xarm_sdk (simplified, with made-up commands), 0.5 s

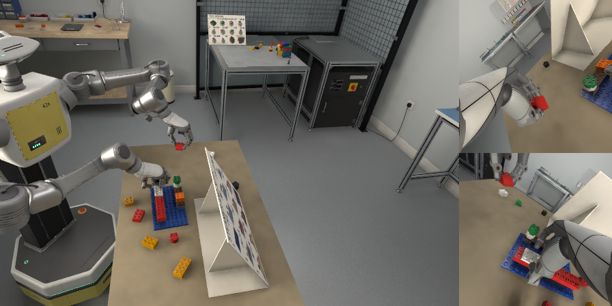R 603 50 66, -2 11 -99, 82 57 5, 21, tips 16 25 122, 21 76 123, 7 48 69, -11 46 61. L 602 250 143, 0 0 -100, -96 -28 0, 25, tips 15 -29 133, 26 -70 135, 7 -70 135, -11 -47 60. Base. Camera 1134 -664 884, -25 76 -59, 93 36 7
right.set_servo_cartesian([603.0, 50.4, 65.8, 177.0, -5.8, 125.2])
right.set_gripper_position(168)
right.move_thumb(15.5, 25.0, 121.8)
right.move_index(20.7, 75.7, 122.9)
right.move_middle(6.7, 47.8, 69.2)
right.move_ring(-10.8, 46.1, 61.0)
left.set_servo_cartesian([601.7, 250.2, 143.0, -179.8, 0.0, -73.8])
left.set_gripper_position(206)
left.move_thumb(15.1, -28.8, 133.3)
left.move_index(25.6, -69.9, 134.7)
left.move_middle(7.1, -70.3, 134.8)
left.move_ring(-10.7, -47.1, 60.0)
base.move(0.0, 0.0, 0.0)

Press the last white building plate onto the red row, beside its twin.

right.set_servo_cartesian([507.1, 106.8, 72.4, 178.4, -3.0, 130.7])
right.set_gripper_position(213)
right.move_thumb(15.0, 21.2, 121.8)
right.move_index(17.0, 79.7, 123.6)
right.move_middle(6.7, 46.8, 80.0)
right.move_ring(-10.8, 43.3, 71.1)
left.set_servo_cartesian([601.5, 250.8, 142.7, -179.9, 0.1, -73.8])
left.set_gripper_position(82)
left.move_thumb(9.1, -69.8, 115.3)
left.move_index(22.5, -48.5, 126.6)
left.move_middle(6.0, -52.0, 126.6)
left.move_ring(-10.7, -46.4, 60.3)
